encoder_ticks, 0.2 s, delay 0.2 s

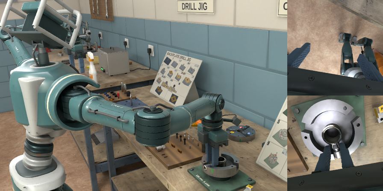R joints 88 80 -94 99 -91 84 -149, 414 -449 79, 0 0 -100, -19 -98 0, 22. L joints 16 122 13 127 -47 93 -142, 269 318 312, 0 0 -100, 0 -100 0, 110. Torso joints 396. Base. Camera -267 -1118 628, 51 80 -31, 83 -55 -7
3051,2954,978,3175,1012,3007,348,22,2226,3440,2201,3492,1516,3105,427,110,396,0,0,2048

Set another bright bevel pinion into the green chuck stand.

3078,2902,998,3278,1021,3053,500,22,2226,3441,2202,3491,1517,3106,427,110,396,0,0,2048
